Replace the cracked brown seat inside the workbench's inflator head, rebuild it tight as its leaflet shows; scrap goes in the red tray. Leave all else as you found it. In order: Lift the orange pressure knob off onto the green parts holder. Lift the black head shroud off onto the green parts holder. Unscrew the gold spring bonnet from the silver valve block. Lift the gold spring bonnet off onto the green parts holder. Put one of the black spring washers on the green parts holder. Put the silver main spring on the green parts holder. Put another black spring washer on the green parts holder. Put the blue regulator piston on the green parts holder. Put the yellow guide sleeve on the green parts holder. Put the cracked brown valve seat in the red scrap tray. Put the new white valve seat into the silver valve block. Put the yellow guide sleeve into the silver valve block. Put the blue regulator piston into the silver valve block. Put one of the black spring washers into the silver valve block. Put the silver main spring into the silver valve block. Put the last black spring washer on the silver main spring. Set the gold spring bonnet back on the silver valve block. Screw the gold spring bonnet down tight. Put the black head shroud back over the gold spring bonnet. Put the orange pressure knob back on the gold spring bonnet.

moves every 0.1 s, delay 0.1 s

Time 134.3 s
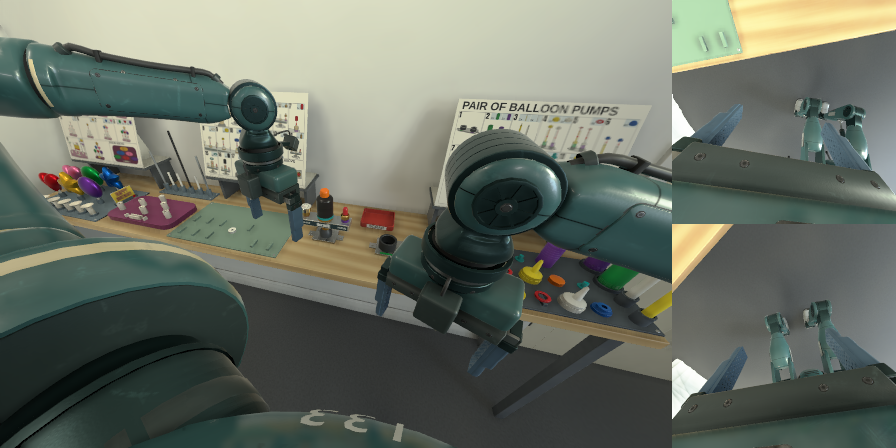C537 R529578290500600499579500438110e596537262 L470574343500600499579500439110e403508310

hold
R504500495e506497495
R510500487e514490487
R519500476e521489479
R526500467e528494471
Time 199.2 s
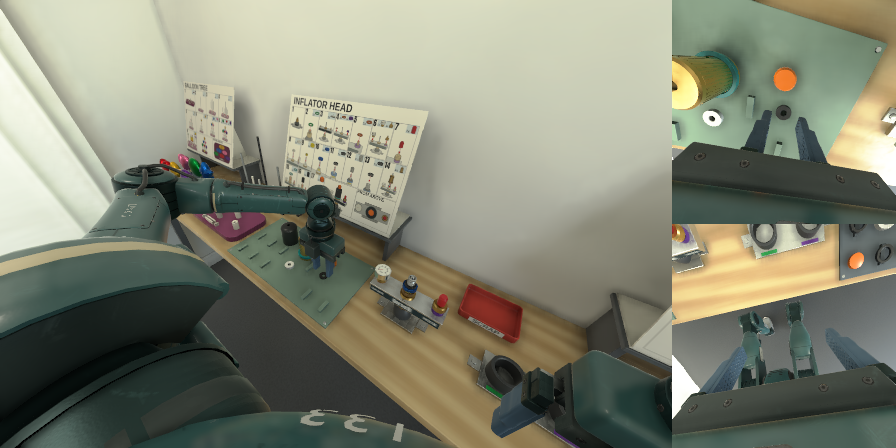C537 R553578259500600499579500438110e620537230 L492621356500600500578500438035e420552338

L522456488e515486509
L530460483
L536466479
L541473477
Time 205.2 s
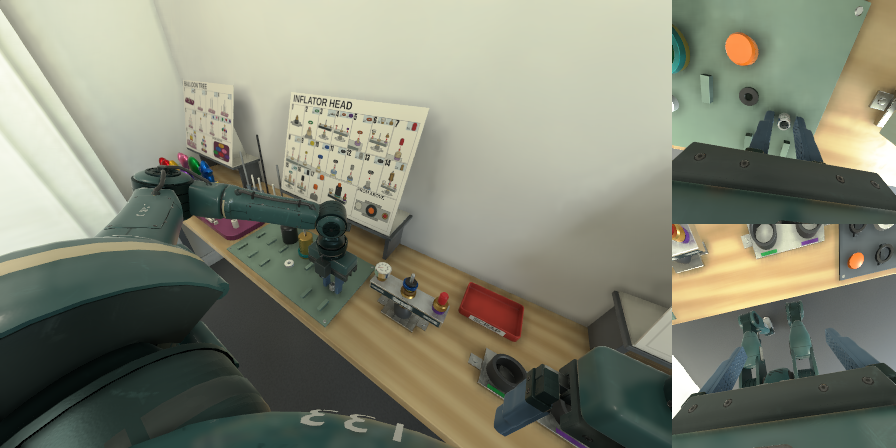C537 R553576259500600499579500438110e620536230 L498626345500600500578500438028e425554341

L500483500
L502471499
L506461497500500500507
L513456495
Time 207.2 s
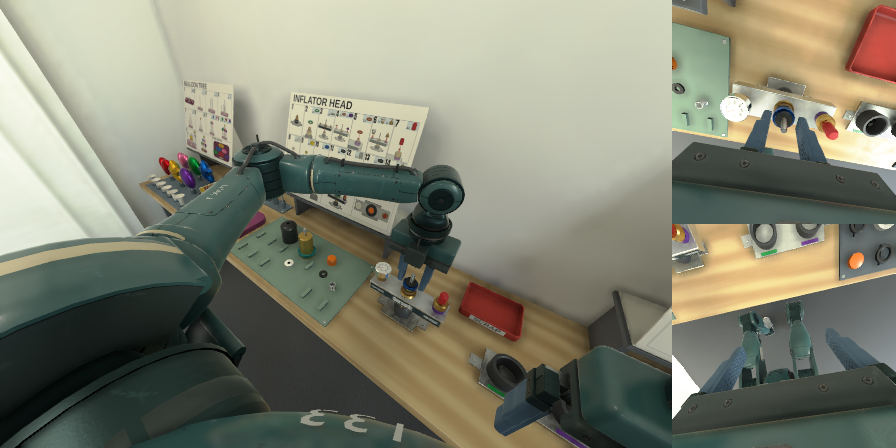C537 R553576259500600499579500438110e620536230 L540601329500600500578500437035e467546348

L500500500500500500465
hold
hold
hold
hold
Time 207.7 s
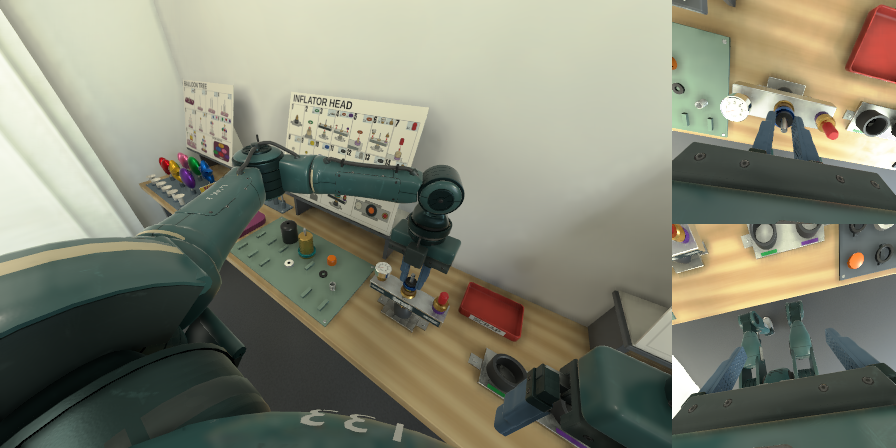C537 R553576259500600499579500438110e620536230 L540601329500600500578500437023e467546348

hold
L500493500
L500485500
L500478500
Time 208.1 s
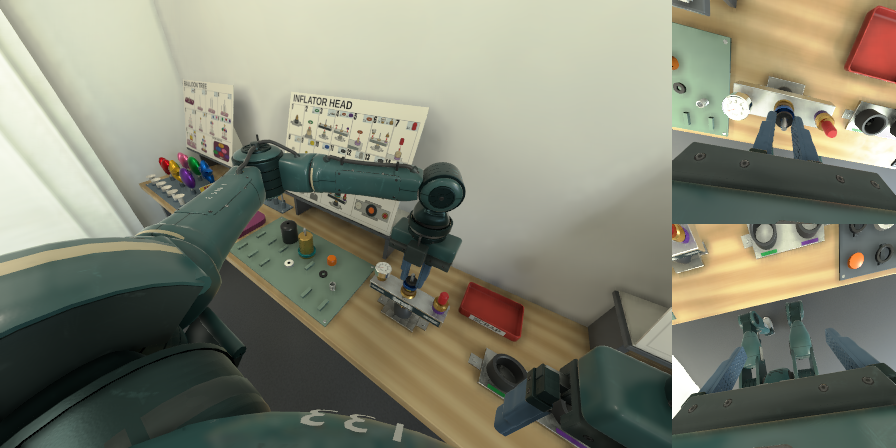C537 R553576259500600499579500438110e620536230 L540599329500600500578500437023e467546348

L498475501
L491480506
L483489512
L473498519
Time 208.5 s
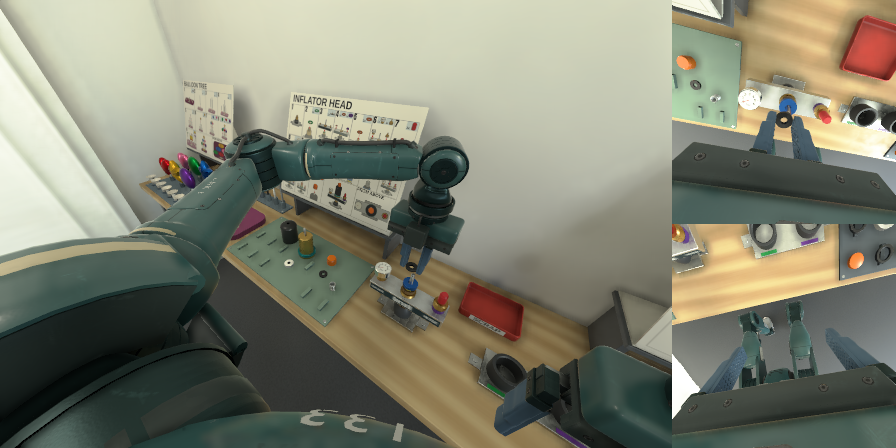C537 R553576259500600500579500438110e620536230 L537590331500600500578500437023e465542348

L466504524
L463510526e459503498
L463514525
L465520524
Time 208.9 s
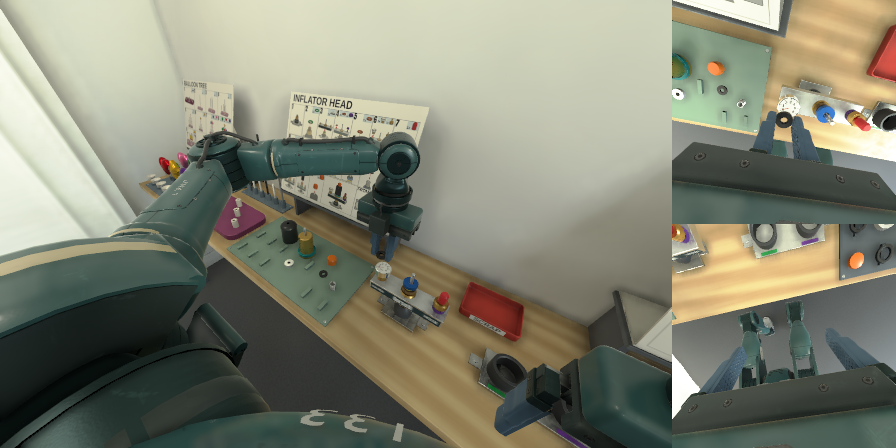C537 R553576259500600499579500438110e620535230 L523592341500600500578500437023e450543348

L468525522
L473531520
L477535517
L482540513
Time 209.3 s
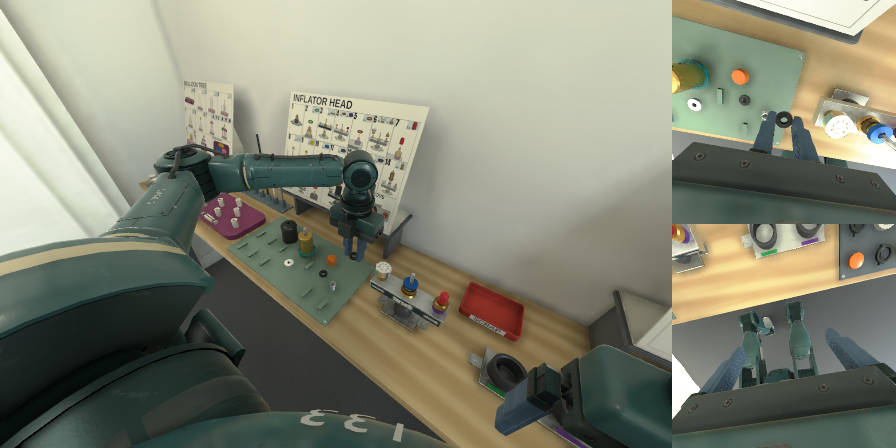C537 R553576259500600500579500438110e620535230 L510604350500600500578500437023e436547345

L487541509
L493536505e496508498
L497530502
L499522501
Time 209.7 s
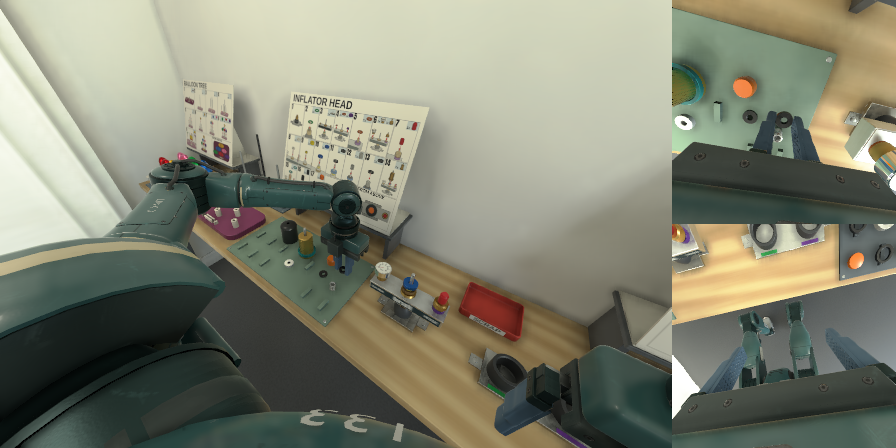C537 R553576259500600500579500438110e620536230 L505621354500600500578500437023e431553343

L499516500
L500510500
L500505500
L500502500
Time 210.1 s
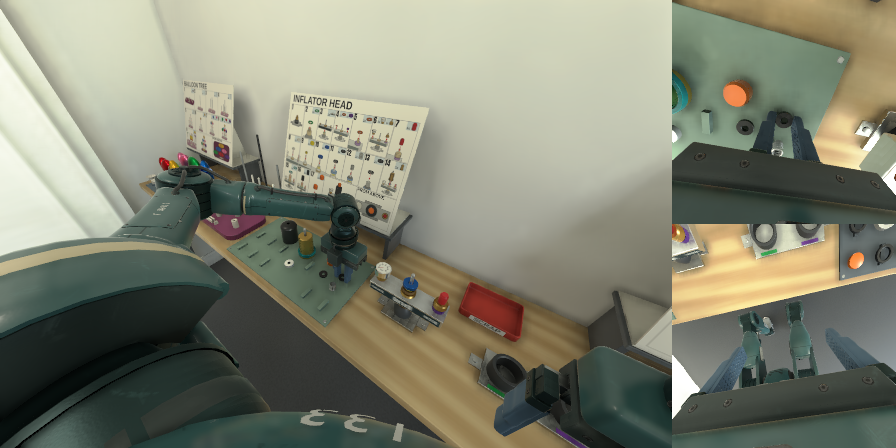C537 R553576259500600499579500438110e620536230 L505627354500600500578500437023e432555343

hold
hold
L500500500
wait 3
L500500500500500500512
hold
hold
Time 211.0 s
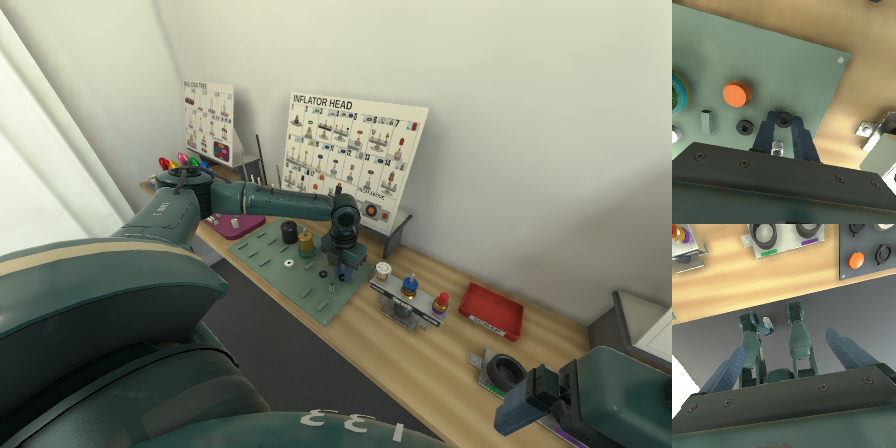C537 R553576259500600499579500438110e620536230 L505627354500600500578500437028e432555343

hold
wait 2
L500492500
L500482499
L502469498
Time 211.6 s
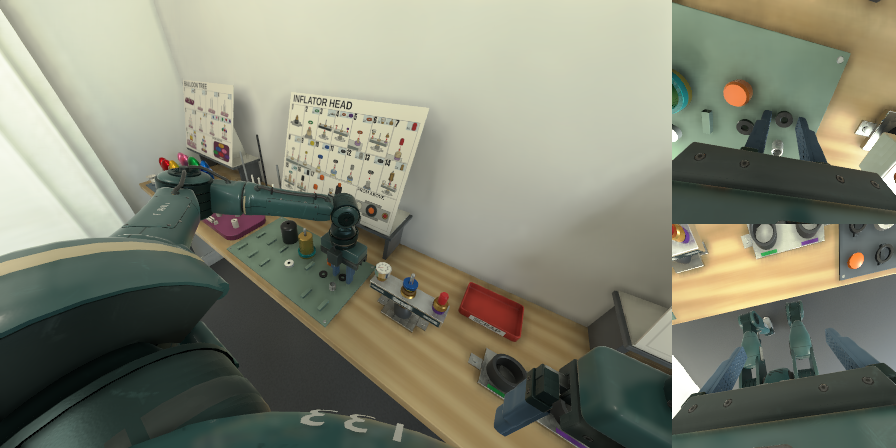C537 R553576259500600499579500438110e620536230 L505626354500600500578500437035e432555343

L506460496500499500506
L512454492
L519454487500500500500
L526458482e523485508
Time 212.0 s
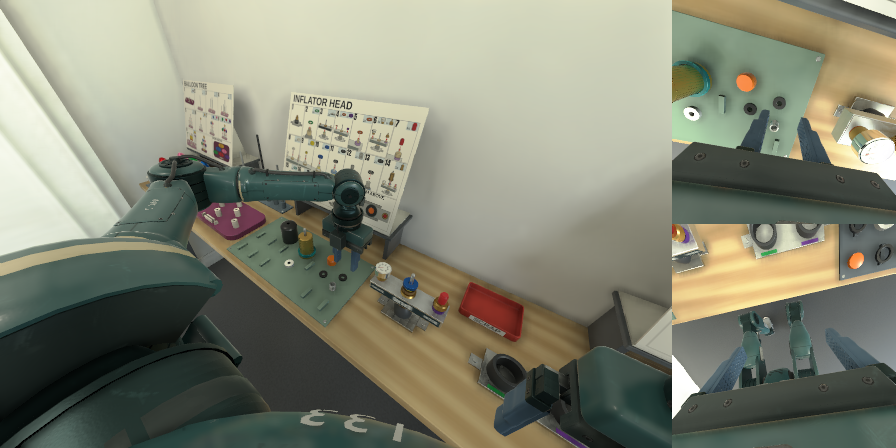C537 R553576259500600499579500438110e620536230 L508609352500600500578500438041e432550344

L532464477e532484508
L537472474e538488508
L540479472e544489506
L541487472
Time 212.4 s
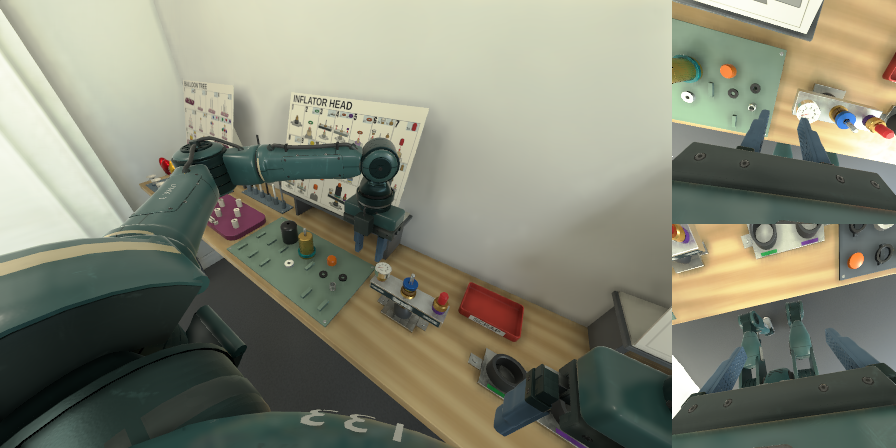C537 R553576259500600499579500438110e620536230 L521594343500600500578500438041e445544347

L538494474
L531500479
L523506484
L513517491
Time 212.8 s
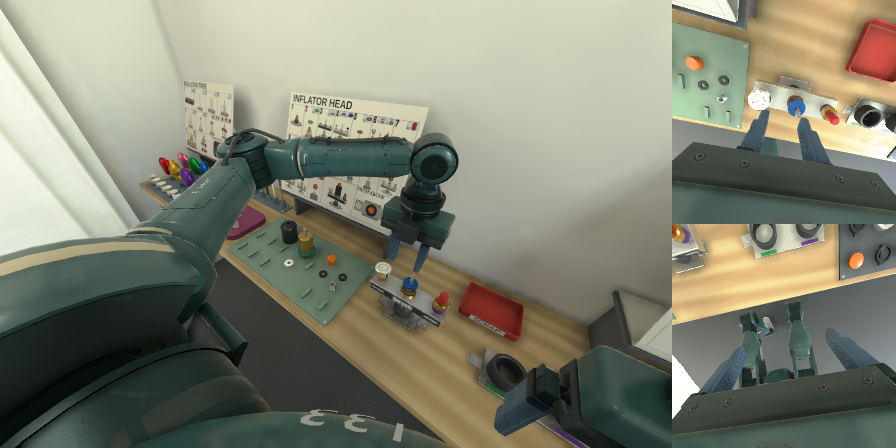C537 R553576259500600499579500438110e620536230 L537590332499600501578501438041e463542348

L504526497
L500525501
L499519501
L500512500
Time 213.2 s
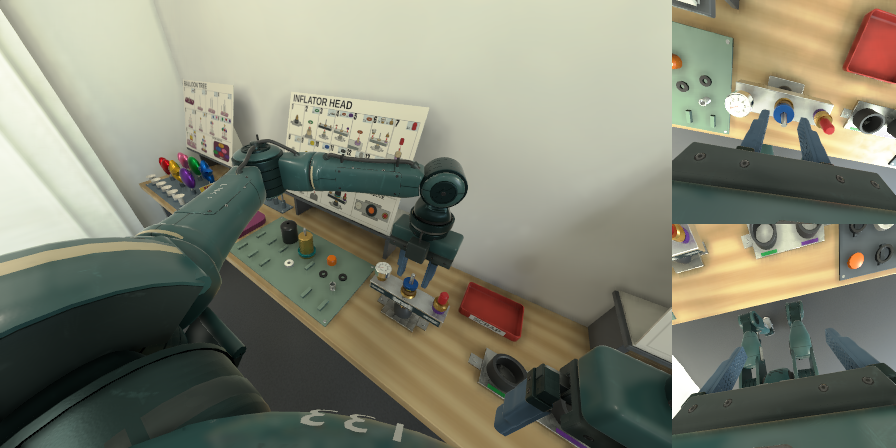C537 R553576259500600499579500438110e620536230 L540599329500600500578500438041e467546348

L500507500
L500503500
hold
L500500500500500500477
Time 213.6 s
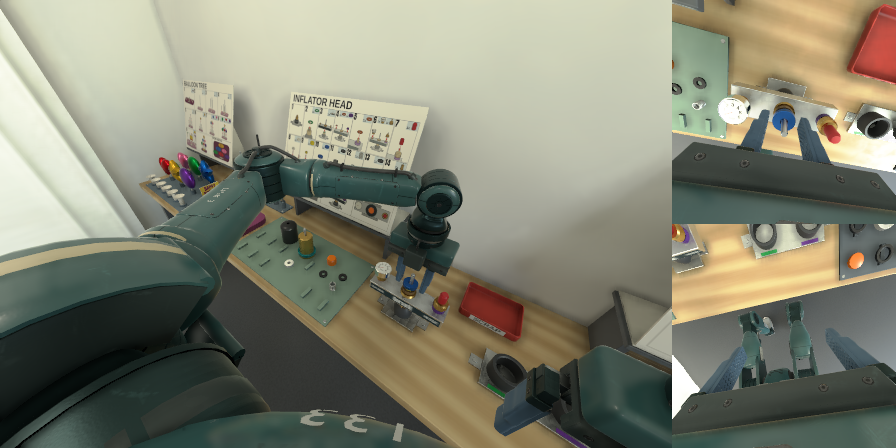C537 R553576259500600499579500438110e620536230 L540602329500600500578500438041e467548348

hold
hold
hold
hold
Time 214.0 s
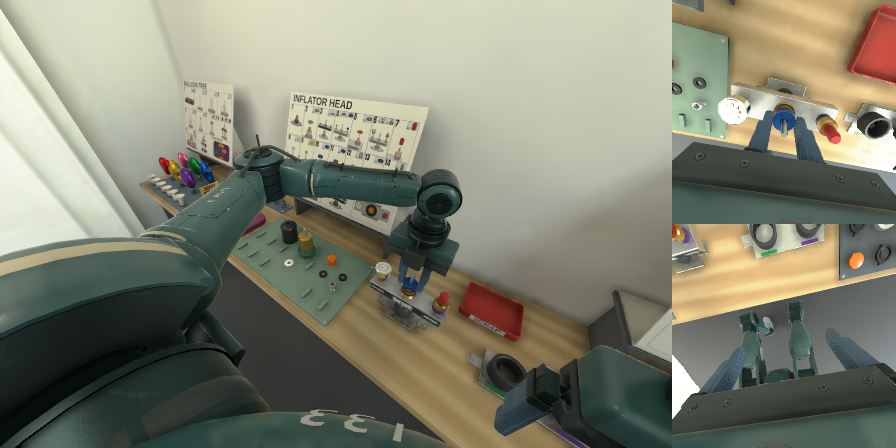C537 R553576259500600499579500438110e620536230 L540603329500600500578500438030e467548348

hold
L500492500
L500483500
L500473500e499484500
L498469500
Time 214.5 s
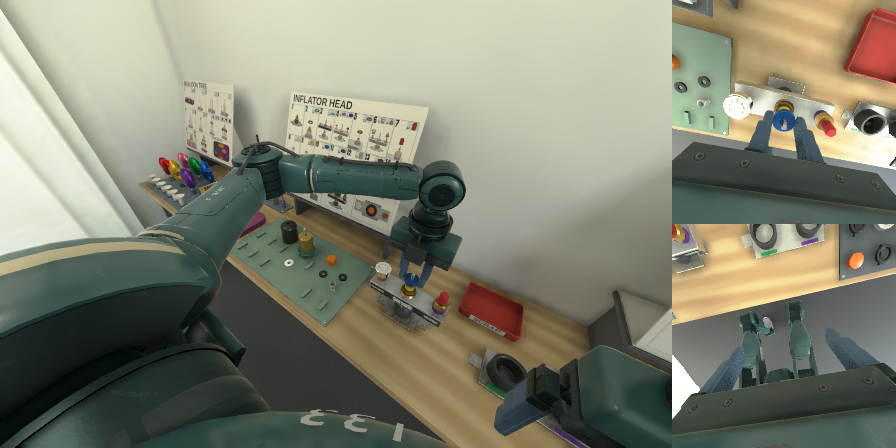C537 R553576259500600499579500438110e620536230 L540598329500600500578500438030e467547348

L488476504
L476488509
L463497515
L454501519
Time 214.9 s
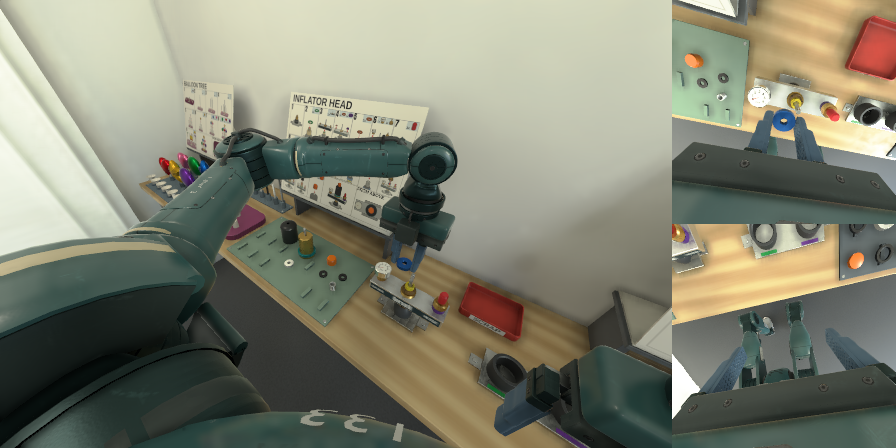C537 R553576259500600499579500438110e620536230 L533589332500600500578500438030e461542348

L449504520
L449507520
L450510520e446502486
L450513520
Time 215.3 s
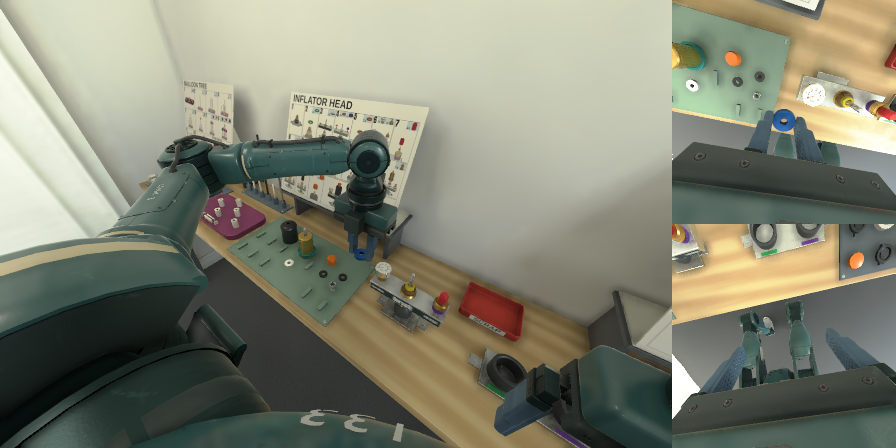C537 R553576259500600500579500438110e620536230 L511591341500600500578500438030e439544346

L451517519
L453521518
L456526518
L459531516
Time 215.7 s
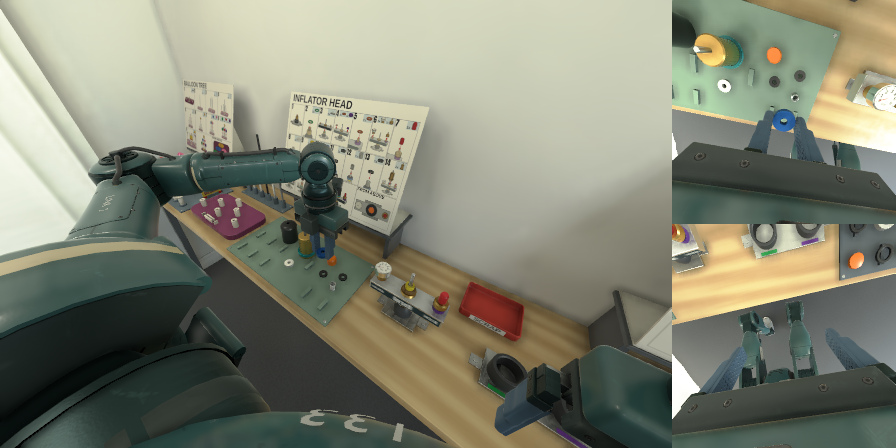C537 R553576259500600500579500438110e620536230 L490599349500600500578500438030e418546337

L466538514
L474542511
L484539507
L492533504501500500500
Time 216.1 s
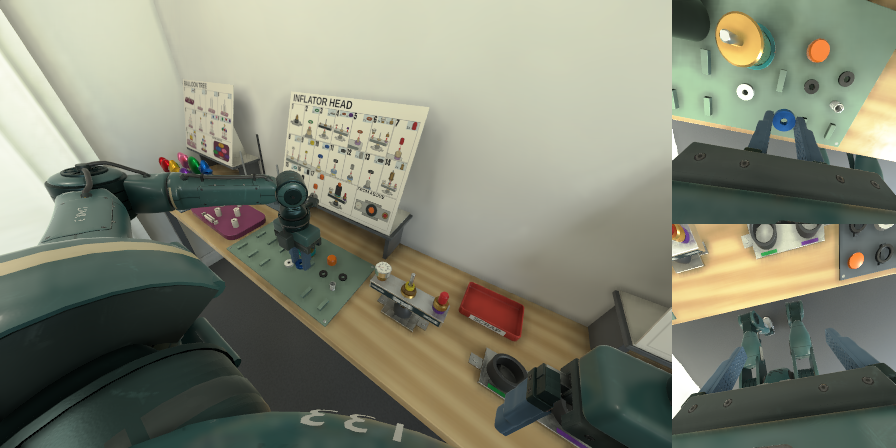C537 R553576259500600500579500438110e620536230 L477616355500600499578500438030e407548330

L497525502
L499517500
L500510500
L500505500
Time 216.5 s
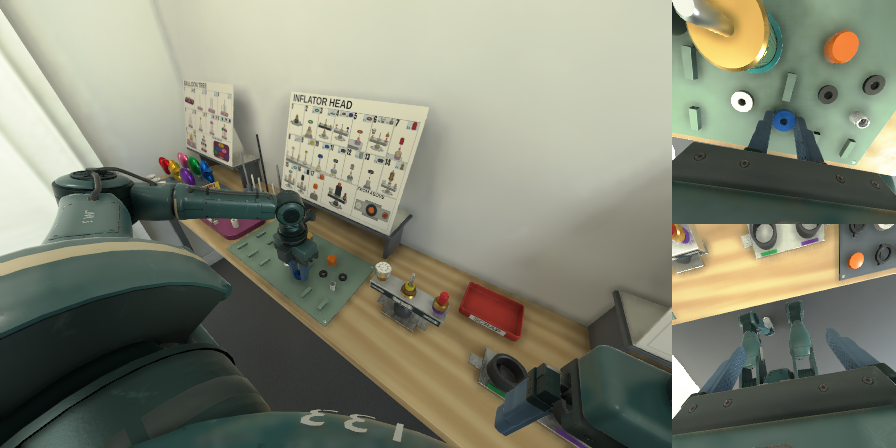C537 R553576259500600499579500438110e620535230 L476626355500600500578500438030e407550329

L500502500
hold
hold
L500500500
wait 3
L500500500500500500511
hold
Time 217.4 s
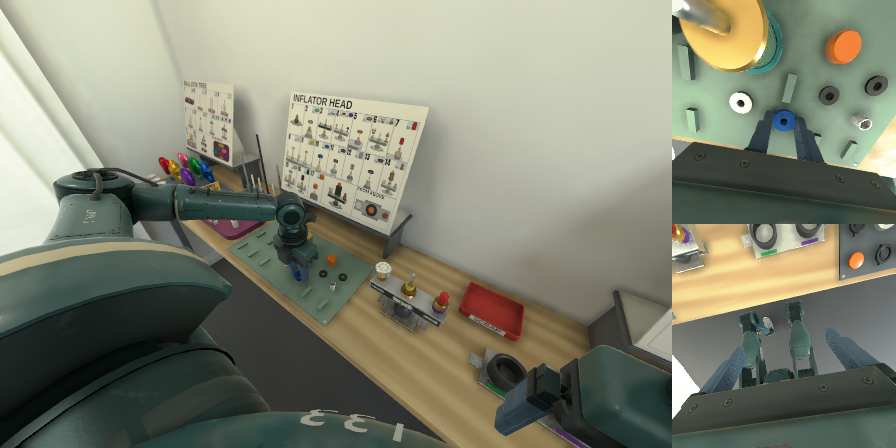C537 R553576259500600499579500438110e620536230 L476626355500600500578500438030e407550330

hold
hold
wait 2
L500496500
L501490500
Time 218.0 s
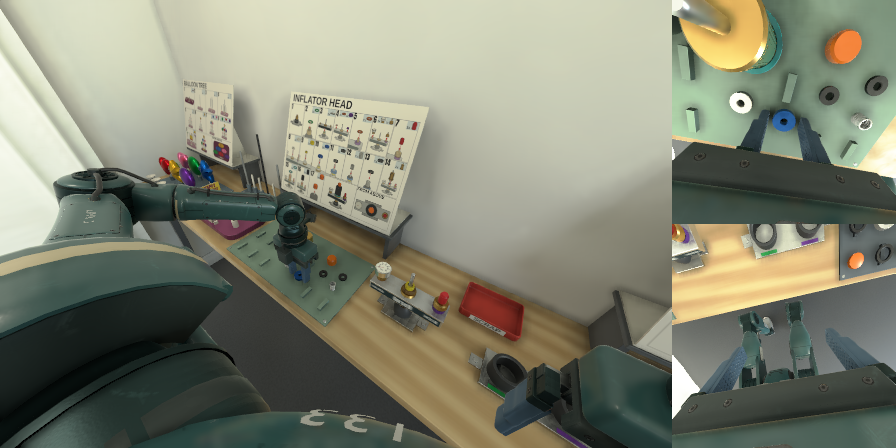C537 R553576259500600499579500438110e620535230 L476626355500600500578500438041e407550330

L503479499
L506468497500500500489
L515460493
L525458489
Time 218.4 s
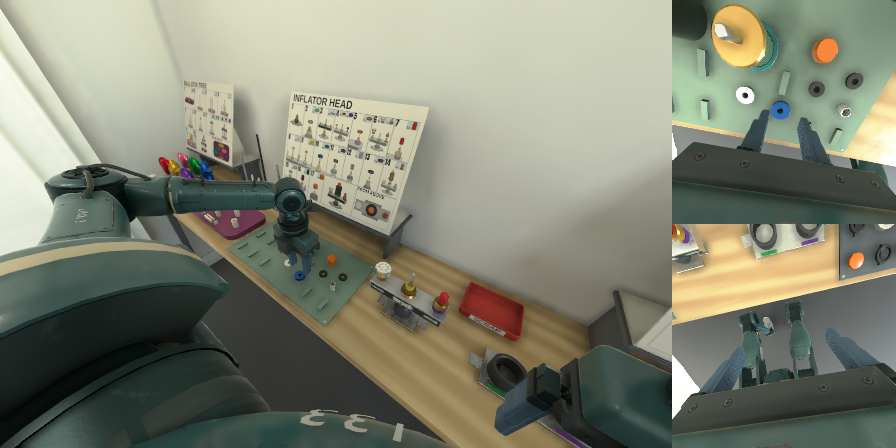C537 R553576259500600499579500438110e620535230 L478615354500600500578500438036e407549329

L534461486
L540467484
L545474483499500500500e539494525
L548479481
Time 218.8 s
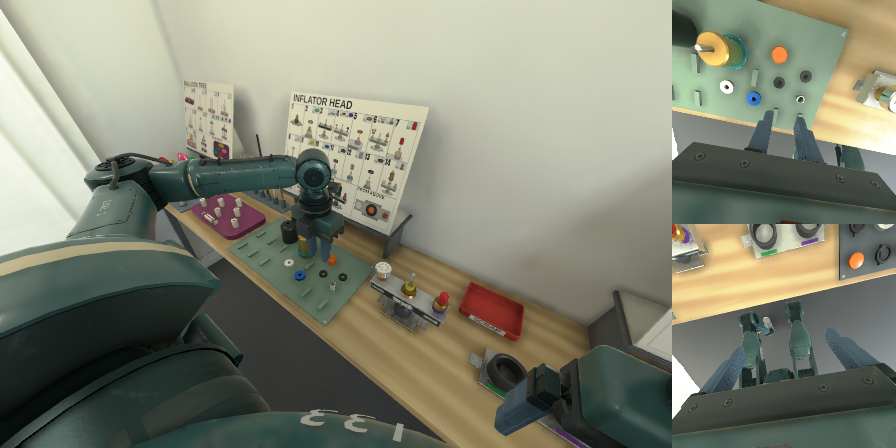C537 R553576259500600499579500438110e620535230 L493599348500600501578500438030e416548336

L549483480
L550487480
L551490480
L551493480
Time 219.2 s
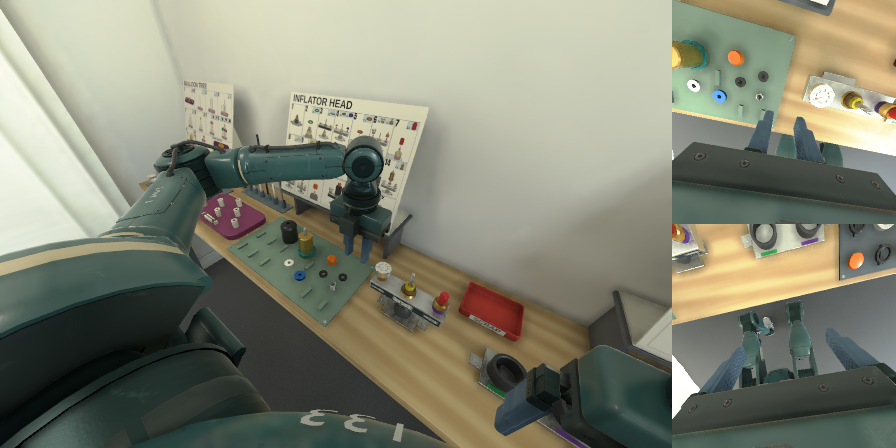C537 R553576259500600499579500438110e620536230 L514593339500600500578500438030e437546345

L549496481e550496506
L545499483e547496502
L536503486e539497499
L527507489e527503499
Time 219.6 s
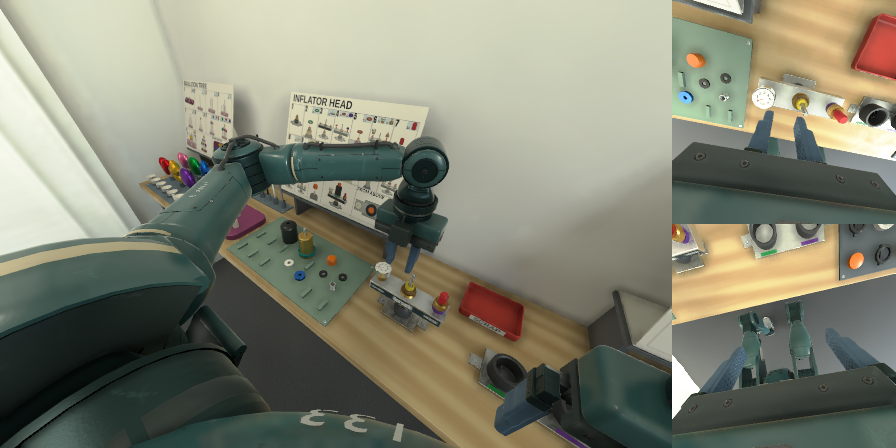C537 R553576259500600499579500438110e620535230 L535591331500600500578500438030e459544348

L514517494e514508499
L504527499
L500527501
L500520500
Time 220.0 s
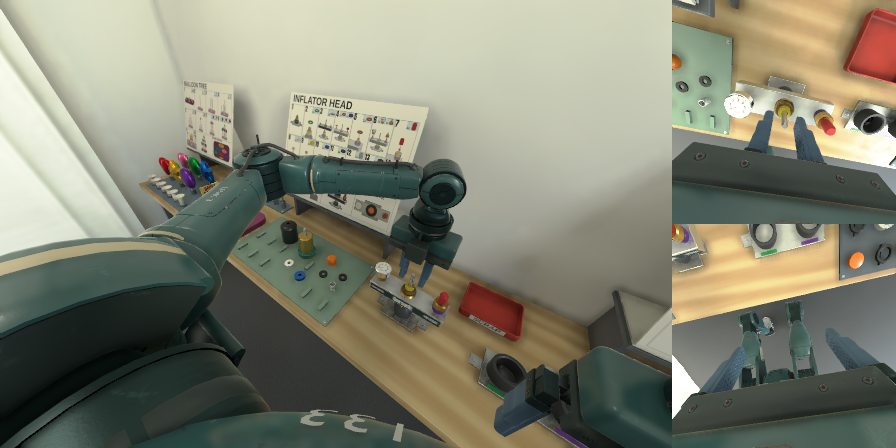C537 R553576259500600499579500438110e620536230 L540600329500600500578500438030e467547348

L500513500
L500507500
hold
hold
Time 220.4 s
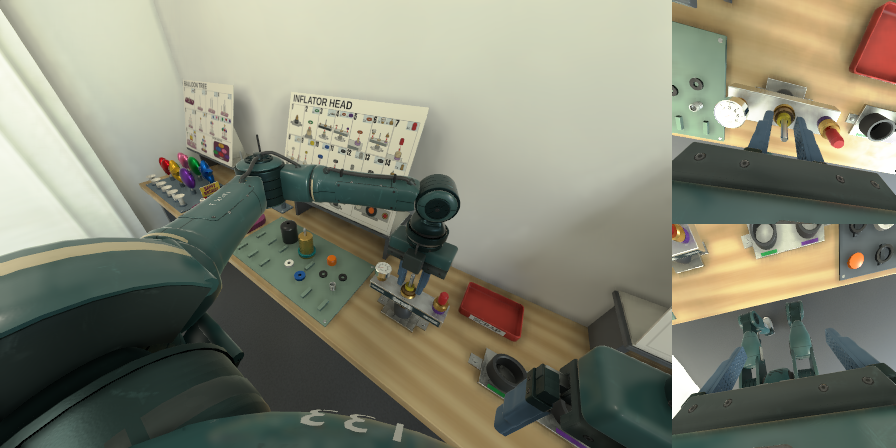C537 R553576259500600500579500438110e620536230 L540605329500600500578500438030e466550348

L500500500500500500470
hold
hold
hold
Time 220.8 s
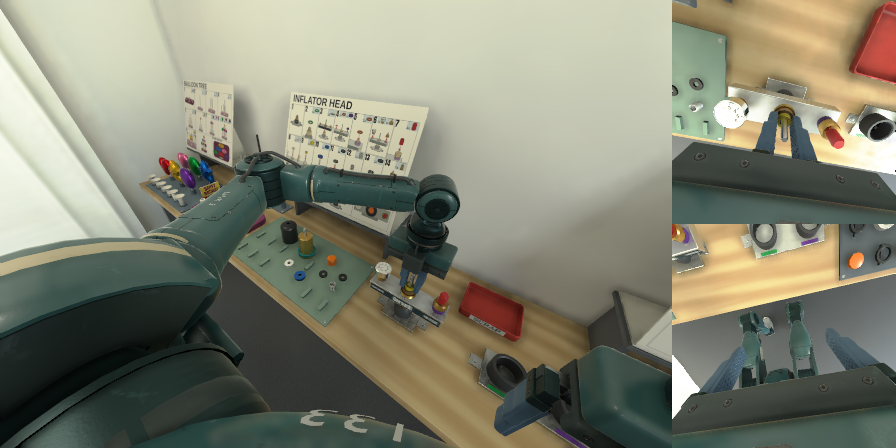C537 R553576259500600499579500438110e620536230 L540605329500600500578500438019e466551348

hold
hold
L500491500
L500480500
L500468500
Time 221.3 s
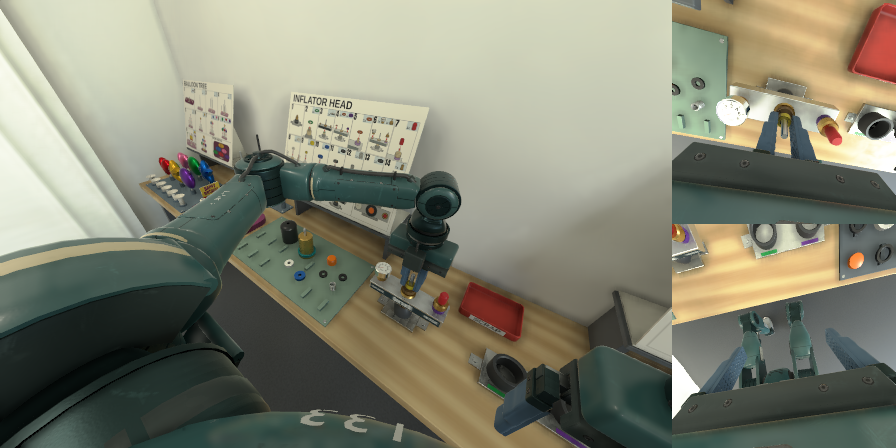C537 R553576259500600499579500438110e620536230 L540602329500600500578500438018e466550348

L498463501
L493472507
L486487516
L478498526e475496501
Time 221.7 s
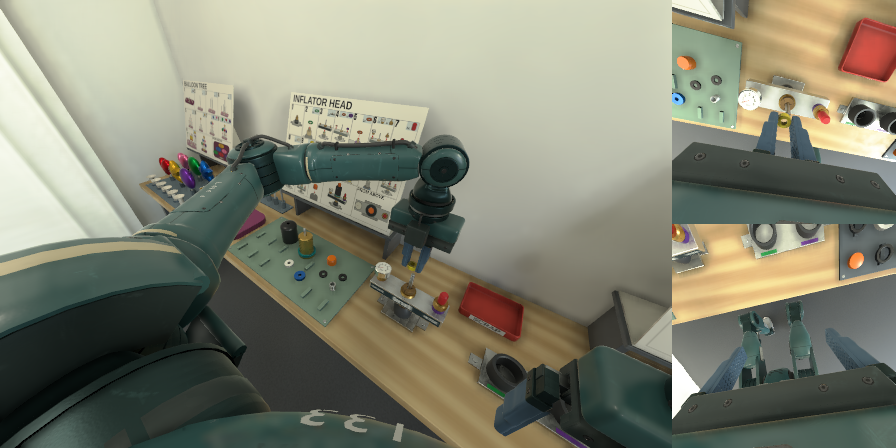C537 R553576259500600500579500438110e620536230 L538590331500600500578500438018e465544348

L473504533
L471509535
L471514535
L473520533
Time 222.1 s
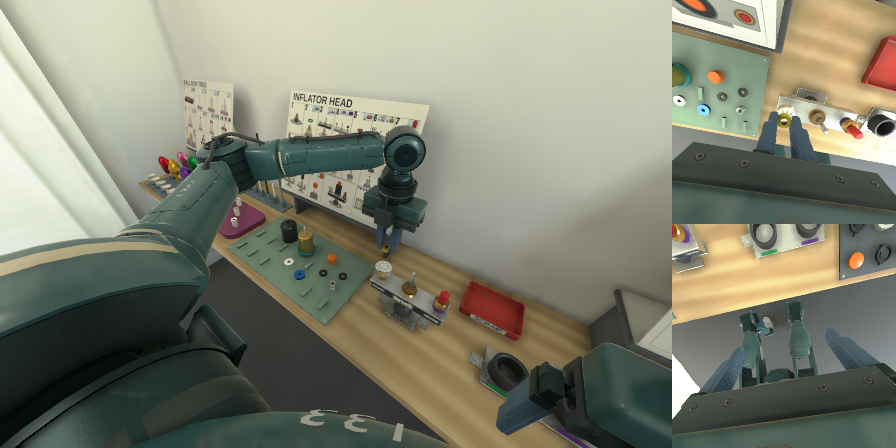C537 R553575259500600500579500438110e620535230 L527591345500600500578500438018e453544348

L475525530
L478531526
L481536523e483510496
L485539517e490510497
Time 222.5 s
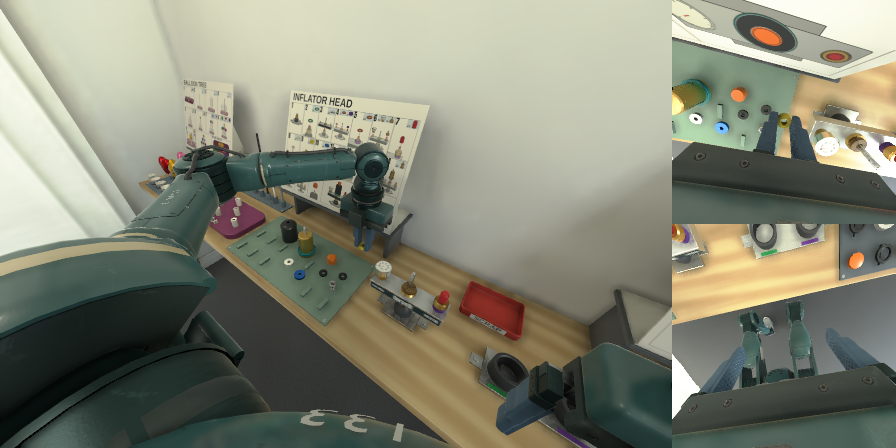C537 R553575259500600500579500438110e620535230 L516603358500600500578500438018e442549347

L489541512e493513497
L494537507e497514498
L498530504e500510499
L499523501
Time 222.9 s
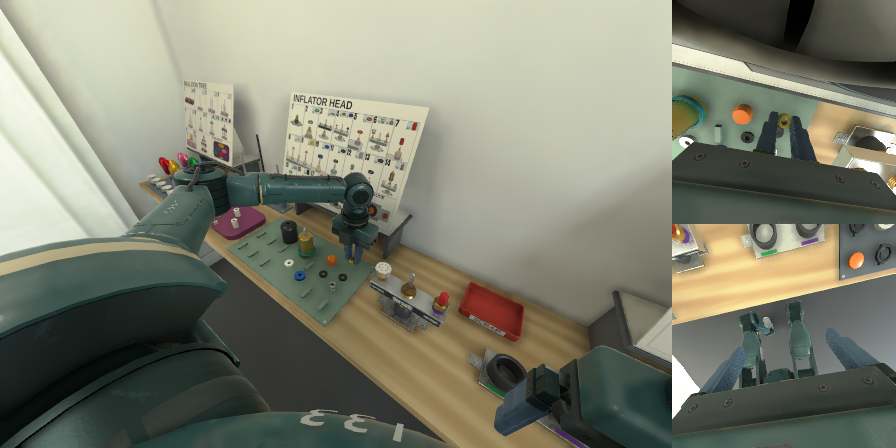C537 R553576259500600499579500438110e620535230 L512620362500600500578500438018e439554346

L500516500
L500510500
L500505500
L500502500
